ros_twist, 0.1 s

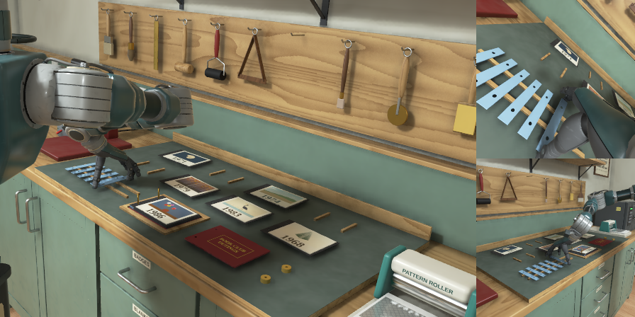R 598 -27 41, 2 -1 -100, 83 -56 2, 96, tips 16 -11 123, 24 127 113, 4 114 126, -15 127 113, -28 76 109. Base. Camera -817 -535 612, 95 8 -31, 11 -99 6

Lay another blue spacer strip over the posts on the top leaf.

twist: {linear: {x: -0.023, y: -0.029, z: 0.103}, angular: {x: 0.00, y: 0.00, z: 0.00}}
gripper: {position: 0.096}
thumb: {thumb_x: -0.014, thumb_y: 0.005, thumb_z: -0.007}
index: {index_x: 0.000, index_y: 0.000, index_z: 0.000}
middle: {middle_x: 0.000, middle_y: 0.000, middle_z: 0.000}
ring: {ring_x: 0.000, ring_y: 0.000, ring_z: 0.000}
little: {little_x: 0.000, little_y: 0.000, little_z: 0.000}
cmd_vel: {linear: {x: 0.000, y: 0.000}, angular: {z: 0.00}}
